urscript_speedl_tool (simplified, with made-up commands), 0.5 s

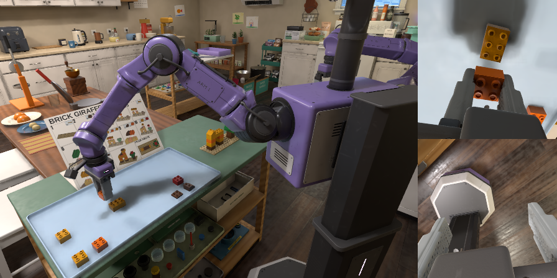R 501 327 1049, 0 100 0, 94 0 33, 94. L -353 536 650, 0 100 -1, 78 0 -62, 31. Base. Camera 618, -1 46 89, 100 2 0

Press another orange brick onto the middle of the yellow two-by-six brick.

right: speedl(in_tool([0.000, 0.000, 0.000, 0.00, 0.00, 0.00]), a=5)
right: rq_move(0)
left: speedl(in_tool([0.231, 0.007, -0.029, 0.00, 0.01, 0.02]), a=5)
left: rq_move(197)
set_base([0.000, 0.000, 0.000])
